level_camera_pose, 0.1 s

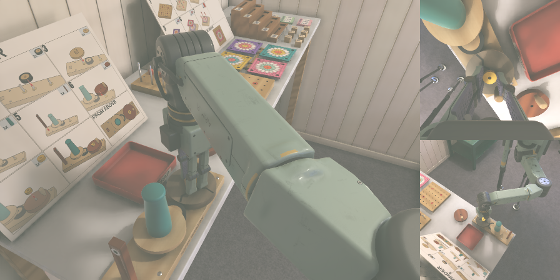R -33 424 394, 0 100 0, -60 0 80, 25. Camera 485, 1 64 77, 100 -1 0
R492606348500600500440500580025

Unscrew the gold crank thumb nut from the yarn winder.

R492606349500600500408500538016
